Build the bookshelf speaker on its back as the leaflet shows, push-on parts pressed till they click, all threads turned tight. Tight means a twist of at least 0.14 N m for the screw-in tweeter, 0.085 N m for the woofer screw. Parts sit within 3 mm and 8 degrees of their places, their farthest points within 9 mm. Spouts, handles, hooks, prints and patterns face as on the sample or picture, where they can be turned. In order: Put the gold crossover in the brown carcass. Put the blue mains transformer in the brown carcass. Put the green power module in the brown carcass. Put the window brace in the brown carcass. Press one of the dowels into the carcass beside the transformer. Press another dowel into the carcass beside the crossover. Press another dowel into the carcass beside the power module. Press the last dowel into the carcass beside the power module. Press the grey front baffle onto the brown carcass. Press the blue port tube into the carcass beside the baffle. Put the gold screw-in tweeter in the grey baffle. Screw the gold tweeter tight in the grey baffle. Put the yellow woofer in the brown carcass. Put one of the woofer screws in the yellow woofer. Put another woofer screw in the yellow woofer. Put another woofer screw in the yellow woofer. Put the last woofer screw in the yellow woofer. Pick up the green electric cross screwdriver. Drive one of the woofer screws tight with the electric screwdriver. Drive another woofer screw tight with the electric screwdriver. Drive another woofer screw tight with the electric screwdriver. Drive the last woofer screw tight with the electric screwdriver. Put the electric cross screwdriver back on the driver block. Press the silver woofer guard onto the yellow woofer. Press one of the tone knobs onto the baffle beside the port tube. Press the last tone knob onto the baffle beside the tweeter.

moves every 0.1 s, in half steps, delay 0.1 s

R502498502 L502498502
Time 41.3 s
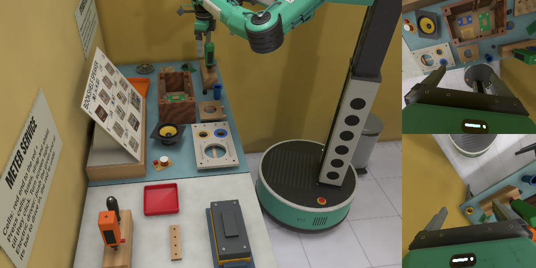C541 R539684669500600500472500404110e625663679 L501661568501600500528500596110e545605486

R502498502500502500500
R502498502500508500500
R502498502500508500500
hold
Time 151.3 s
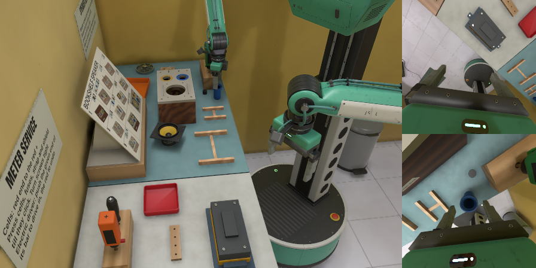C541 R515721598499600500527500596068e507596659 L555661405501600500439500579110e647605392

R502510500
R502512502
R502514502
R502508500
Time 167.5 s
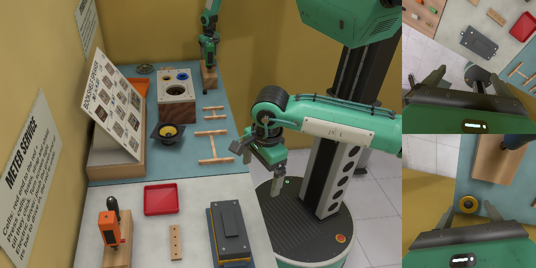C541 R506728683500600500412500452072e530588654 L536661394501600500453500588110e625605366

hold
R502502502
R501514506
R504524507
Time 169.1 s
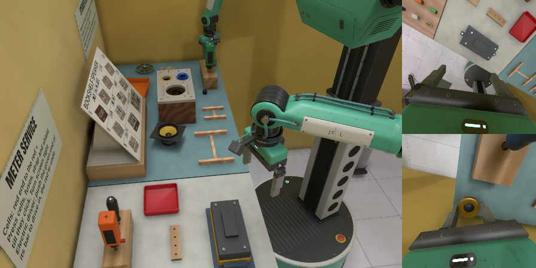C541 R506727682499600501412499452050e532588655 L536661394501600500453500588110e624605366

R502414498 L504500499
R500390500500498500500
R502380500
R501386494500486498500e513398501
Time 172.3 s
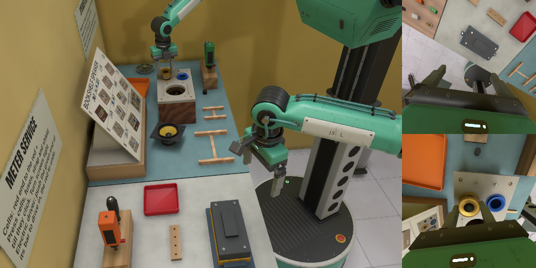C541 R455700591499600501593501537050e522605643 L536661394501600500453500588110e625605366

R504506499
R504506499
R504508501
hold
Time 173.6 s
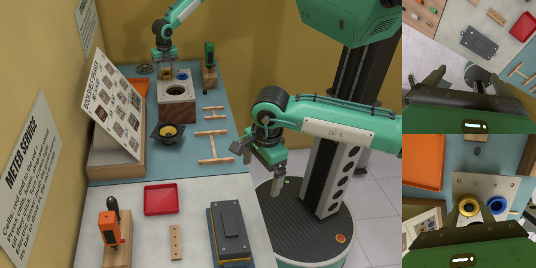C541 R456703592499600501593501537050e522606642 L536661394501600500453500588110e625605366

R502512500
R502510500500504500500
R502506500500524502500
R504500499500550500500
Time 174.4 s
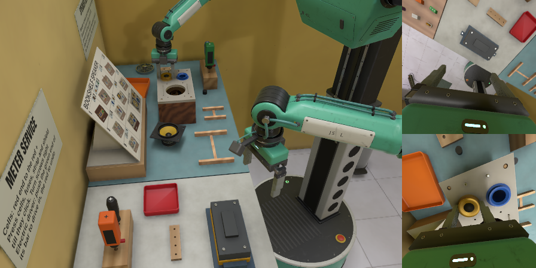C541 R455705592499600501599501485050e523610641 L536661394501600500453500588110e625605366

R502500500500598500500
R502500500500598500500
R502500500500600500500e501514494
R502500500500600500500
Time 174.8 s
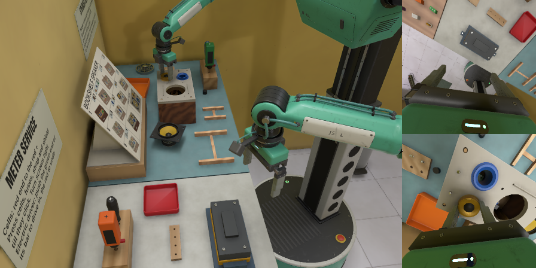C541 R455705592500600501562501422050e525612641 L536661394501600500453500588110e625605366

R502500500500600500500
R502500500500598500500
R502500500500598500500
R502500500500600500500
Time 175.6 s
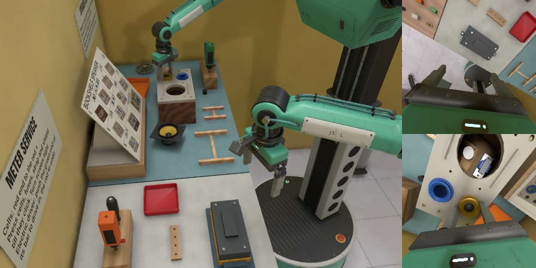C541 R455706592500600500426500433050e529619640 L536661394501600500453500588110e625605366

R502498500500600500500
R502498500500596500500
R502498502498582500500
R502498502498562500500
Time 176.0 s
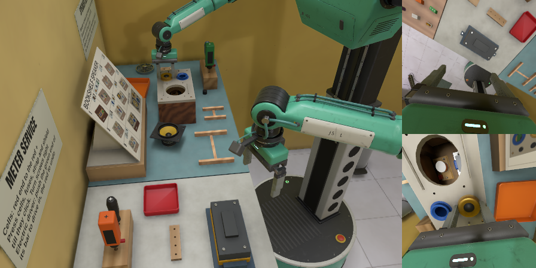C541 R455706592500600500400500502050e532624638 L536661394501600500453500588110e625606366

R502498502500534500500
R502498500500512500500
hold
hold
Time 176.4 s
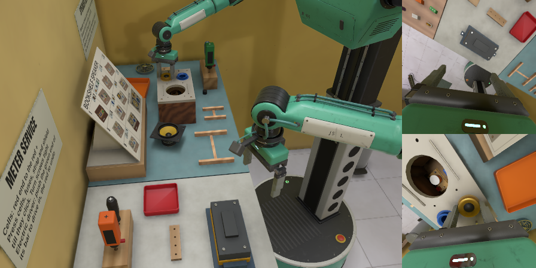C541 R455706592499600499405499531050e534626637 L536661394501600500453500588110e625605366

R502500502500500500513
hold
R502498500
hold
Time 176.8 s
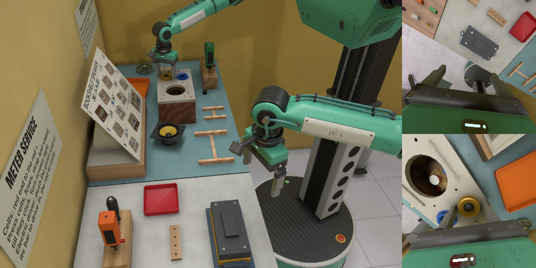C541 R455706592499600499405500532063e534626637 L536661394501600500453500588110e625605366

R502498500500494500500
R504498499500474500500
R502496500500448500500
R502496502500424500500
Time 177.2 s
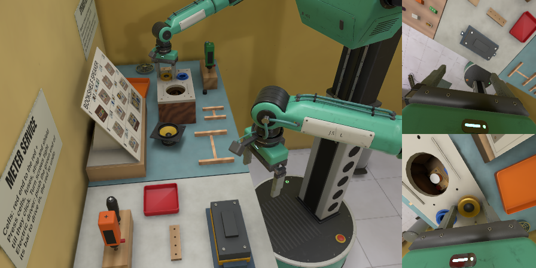C541 R455706592500600499403500523063e533625638 L536661394501600500453500588110e625605366

R502498502500408500500
R502498500500400500500
R502496500500400500500
R502496502500400500500
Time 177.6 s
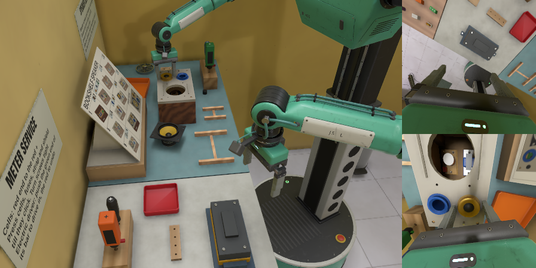C541 R455706592500600500409500458063e530621639 L536661394501600500453500588110e625605366

R502498500498400500500e482478502
R502498500500400500500
R502496500500398502500
R504498499500400500500
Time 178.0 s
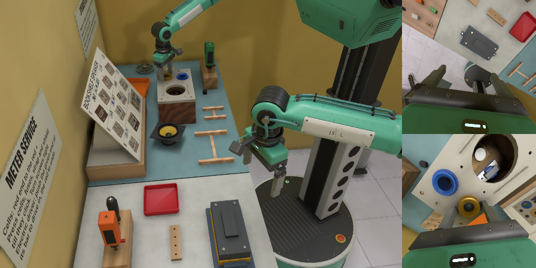C541 R455706592500600500464500407063e527616640 L536661394501600500453500588110e625605366

R502498500500400500500
R502498500500400500500
R502498502500400500500
R502498502500400500500
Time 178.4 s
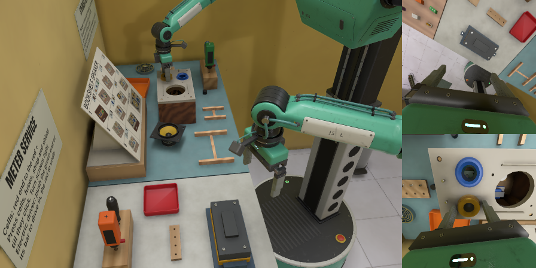C541 R455706591500600501539501408063e525613641 L536661394501600500453500588110e625605366

R502496500500398500500
R502496498500398500500
R504498499500400500500
R504498499500400500500
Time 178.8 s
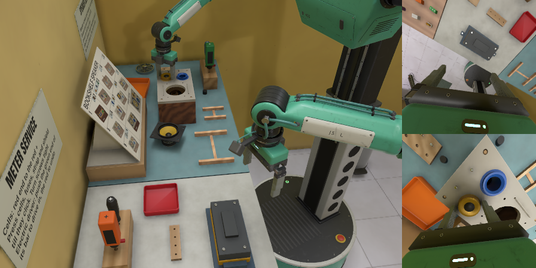C541 R455706591500600501592501462063e523611641 L536661394501600500453500588110e625605366

R502498500500400502500
R502498502500400502500
R504498501500402500500
R502498500500416500500
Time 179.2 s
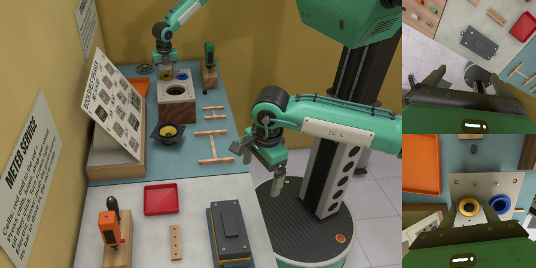C541 R455706592498600501593501537063e522608641 L536661394501600500453500588110e625605366

R502496500500436500460
R502498500500464500460
R502498500500488500460
R502498500500498500490
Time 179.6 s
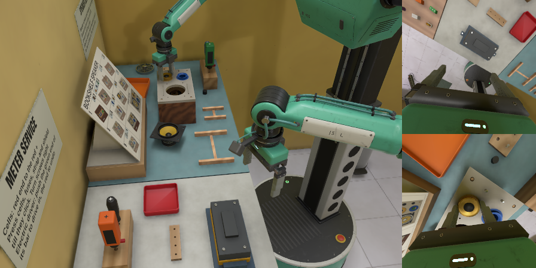C541 R455706591499600501565500576050e522607641 L536661394501600500453500588110e625605366

R502498500500506500490
R502498500500528500490
R502498500500552500500
R502498500500576500500
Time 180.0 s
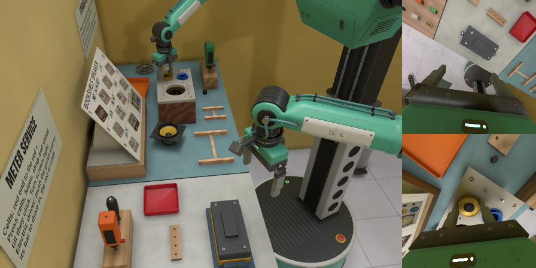C541 R455706591499600501571500570050e522607641 L536661394501600500453500588110e625605366

R502498500500592500500
R502498500500598500500
R502498500500600500500
R502498500500602500500e501508496
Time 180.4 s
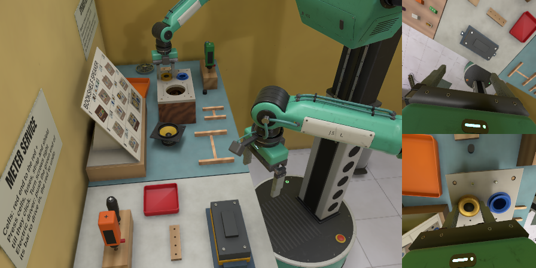C541 R455706591499600501599501512050e523609641 L536661394501600500453500588110e625605366

R502498500500602500500
R502498500500600500500
R502498500500600500500
R502498500500600500500
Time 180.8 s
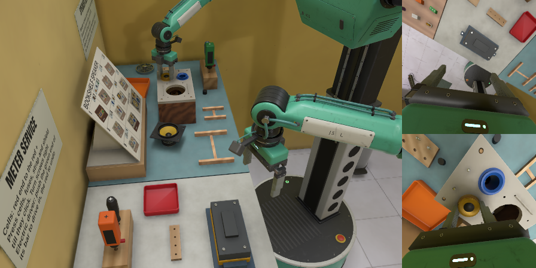C541 R455706591500600501580501440050e524611641 L536661394501600500453500588110e625605366

R502498500500600500500
R502498500500602500500
R502498500500602500500
R502498500500600500500
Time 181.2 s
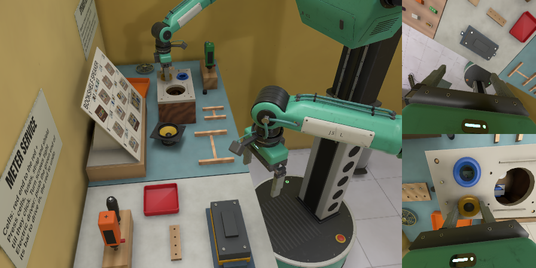C541 R455706592500600501515500401050e526614640 L536661394501600500453500588110e625605366

R502498500500600500500
R502498500500600500500
R502498500500600500500
R502498500500600500500e508518492
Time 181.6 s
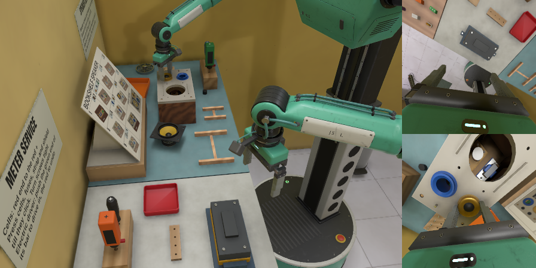C541 R455706592500600500442500419050e528618640 L536661394501600500453500588110e625605366

R502498500500602500500
R502498500500602500500
R502498500500598500500
R502498500500584500500
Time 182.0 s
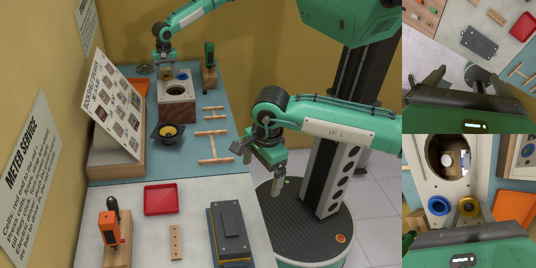C541 R455706592500600499401500483050e531622639 L536661394501600500453500588110e625605366

R502498498500564500500
R502498498500536500500
hold
hold
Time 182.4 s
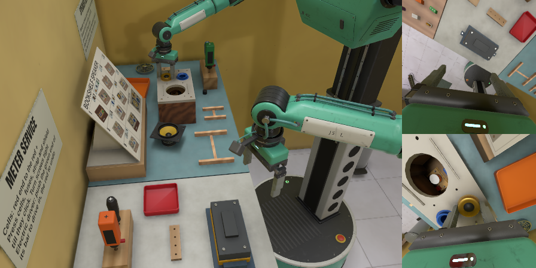C541 R455706592499600500405499531050e534626637 L536661394501600500453500588110e625605366

R502498500500498500513
hold
R502498500
hold
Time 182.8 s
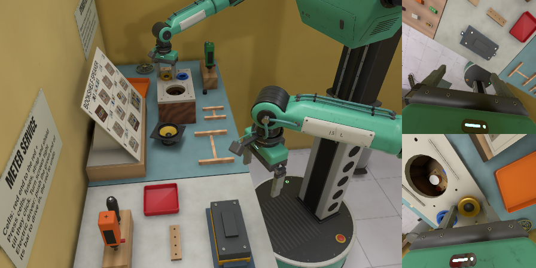C541 R455706592499600500405500531063e534626637 L536661394501600500453500588110e625605366

R502498500500496500500
R502496500500474500500e491490504
R502496502500448500500
R502498502500424500500
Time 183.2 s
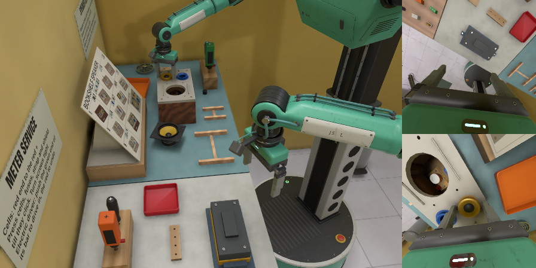C541 R455706591499600500403500523063e533625637 L536661394501600500453500588110e625605366

R502498500500408500500
R502496500498402500500
R504496501500400500500
R502498500500400500500
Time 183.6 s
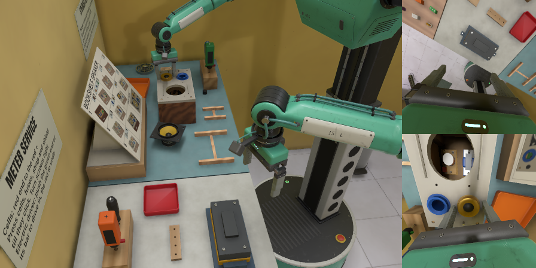C541 R455706592500600500409500458063e530621639 L536661394501600500453500588110e625605366

R502498500500400500500
R502498502500400500500
R502498500500398500500
R502498500500398500500
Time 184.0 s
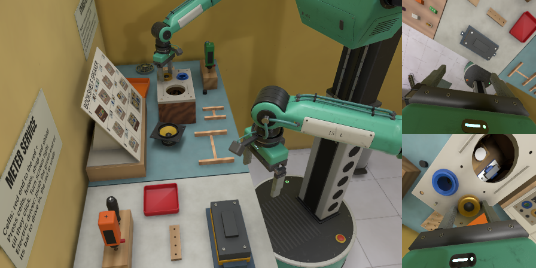C541 R455706592500600500464500407063e527617640 L536661394501600500453500588110e625605366

R502496500500400500500
R504498499500400500500
R504498499500400500500
R502496500500400500500
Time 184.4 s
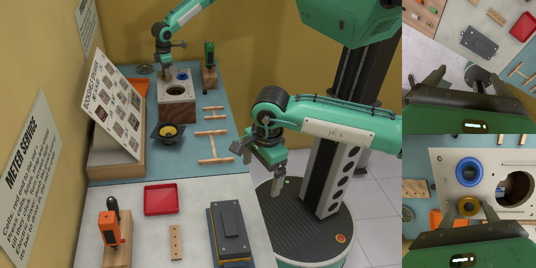C541 R455706592500600501539501408063e525614640 L536661394501600500453500588110e625605366

R502498500500400500500
R502498500500400500500
R502498500500400500500e487484499
R504498499500398500500
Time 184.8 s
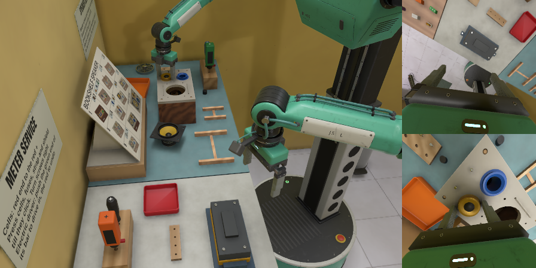C541 R455706592500600501592501461063e524611641 L536661394501600500453500588110e625605366

R502496500498398500500
R502496500498400500500
R502498502500402502500
R504498499500416502500
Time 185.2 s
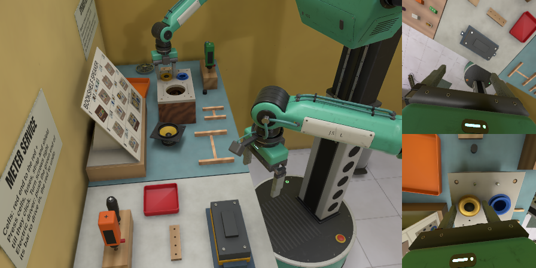C541 R455706591499600500593501537063e522608641 L536661394501600500453500588110e625605366

R504498499500436500460
R502496500500466500460
R502498502500490500460
R500498500500498500490
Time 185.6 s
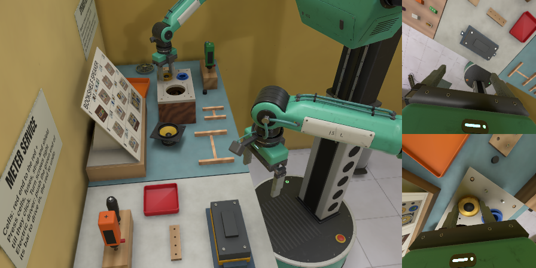C541 R455706591499600500565500576050e521607641 L536661394501600500453500588110e625605366

R500498500500504500490
R500498500500526502490
R500498500500552502500
R500498500500578500500
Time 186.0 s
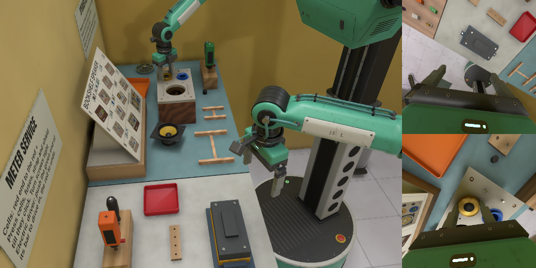C541 R455706591499600500570501571050e521607641 L536661394501600500453500588110e625605366

R500498500500594500500
R500498500500600500500
R500498500500602500500
R502498500500602500500
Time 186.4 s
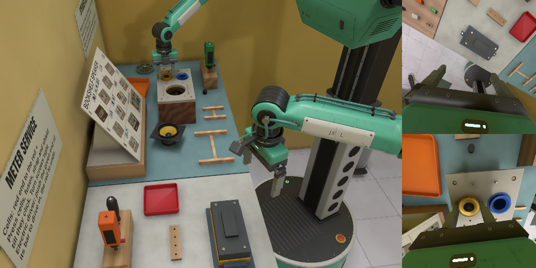C541 R455706591499600501599501513050e522609641 L536661394501600500453500588110e625605366

R502498500500602500500
R502498500500602500500
R502498500500602500500
R502498500500602500500
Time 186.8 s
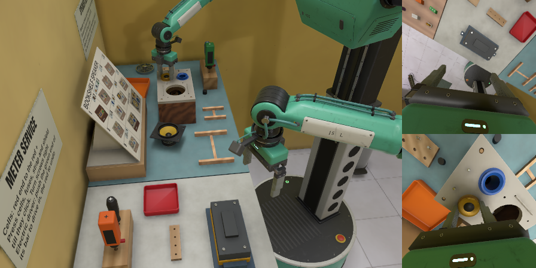C541 R455706591500600501580501440050e524611641 L536661394501600500453500588110e625605366

R502498500500600500500
R502498500500600500500e503512495
R502498500500600500500
R502498500500602500500
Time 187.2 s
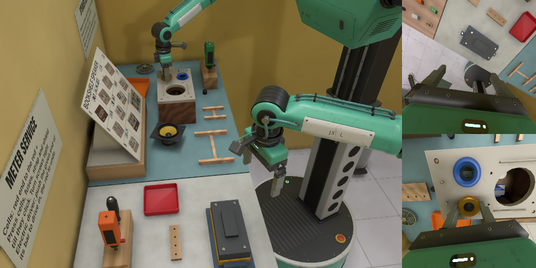C541 R455706592500600501515501401050e526614640 L536661394501600500453500588110e625605366

R502498500500602500500
R502498500500600500500
R502498500500600500500
R502498500500600500500
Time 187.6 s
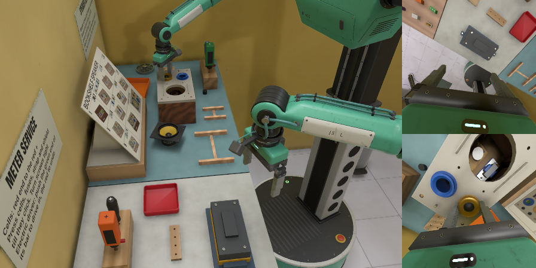C541 R455706592500600500442500419050e528618640 L536661394501600500453500588110e625605366

R502498500500600500500
R502498500500602500500
R502498498500600500500
R502498498500584500500e508518490
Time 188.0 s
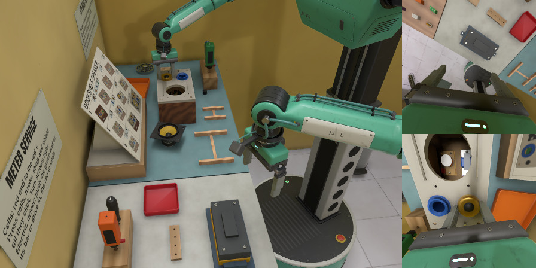C541 R455706592500600499401500483050e531623639 L536661394501600500453500588110e625605366

R502498498500564500500
R502498498500536500500
hold
hold
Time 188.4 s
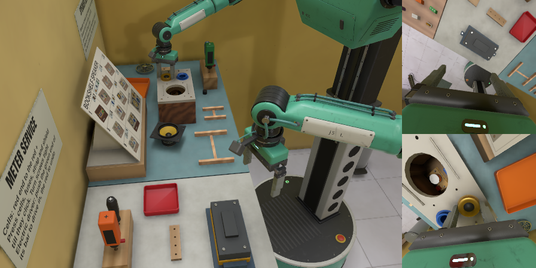C541 R455706592499600500404500529050e533625637 L536661394501600500453500588110e625605366

R502498498498500500513
hold
R502498500500500500500
hold
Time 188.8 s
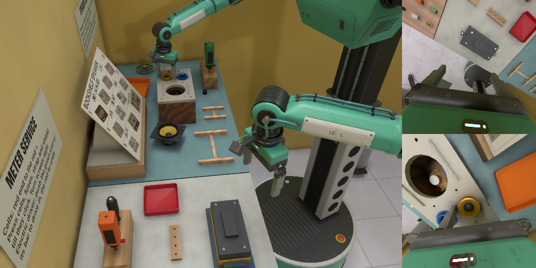C541 R455706592499600499405500531063e533625637 L536661394501600500453500588110e625605366

R502494500
R502478500
R503462495500496500540
R504454481500492500540
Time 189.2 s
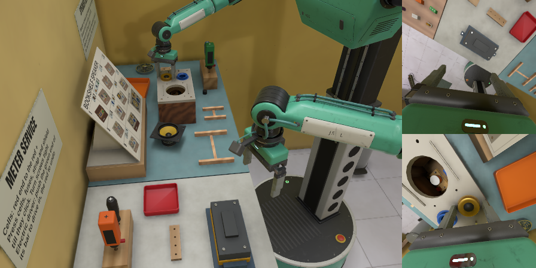C541 R455704591499600499405500531063e533625638 L536661394501600500453500588110e625605366

R505454460500488500540
R507470429500484500521
R509492404500480500500
R511508391500478500500
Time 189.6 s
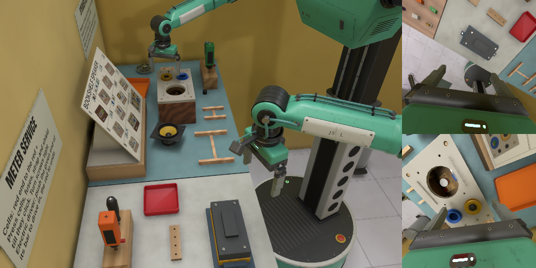C541 R456696582499600499403500522109e530624637 L536661394501600500453500588110e625605366

R509514385500476500500
R511516383500476500500e467540425
R511518385500476502500
R509518385500476502500
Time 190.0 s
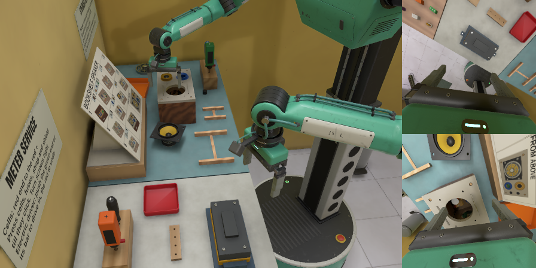C541 R458699557500600500400500505109e524633622 L536661394501600500453500588110e625605366

R511518385500476500500
R509522385500478500500
R511530391500478500500
R510542416498480500500
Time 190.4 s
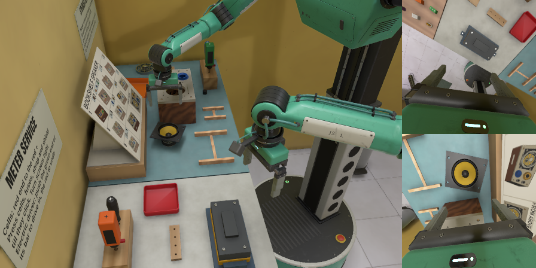C541 R460704532500600500401500487109e519641603 L536661394501600500453500588110e625605366

R505554441498482500500e491512443
R504552470500488502500
R503540493500494502500
R502522502
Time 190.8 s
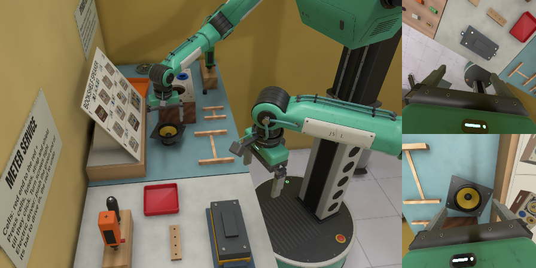C541 R461715517500600501404500474109e518645590 L536661394501600500453500588110e625605366

hold
hold
R502498502
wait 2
R501500504
